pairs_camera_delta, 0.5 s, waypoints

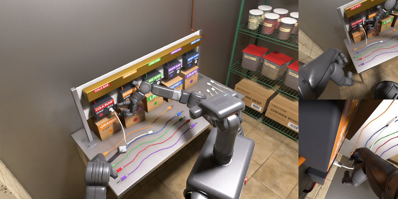R -187 74 1310, -89 37 -27, 13 76 63, 19, tips 16 23 106, 17 71 108, 6 43 72, -10 41 63, -21 39 57. L -152 277 892, 30 57 76, 64 47 -61, 19, tips 16 -22 107, 17 -68 107, 6 -43 74, -10 -40 66, -22 -39 59. Base. Camera 1103, -6 -76 -64

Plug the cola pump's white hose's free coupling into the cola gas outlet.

R: position x=+44 y=-28 z=-17 rotation rx=+6.2 ry=-5.8 rz=-1.3 grip=-2 thumb thumb_x=+0 thumb_y=+1 thumb_z=-1 index index_x=+0 index_y=-1 index_z=+0 middle middle_x=+0 middle_y=+0 middle_z=+3 ring ring_x=+0 ring_y=+0 ring_z=+2 little little_x=+0 little_y=+0 little_z=+2 | L: position x=+28 y=+7 z=+117 rotation rx=-6.1 ry=-3.9 rz=-1.3 grip=-9 thumb thumb_x=+1 thumb_y=-9 thumb_z=-3 index index_x=+1 index_y=+7 index_z=-3 middle middle_x=+0 middle_y=+0 middle_z=-1 ring ring_x=+0 ring_y=+0 ring_z=-1 little little_x=+1 little_y=+0 little_z=-1 | base forward=+0 left=+0 turn_left=+0.0
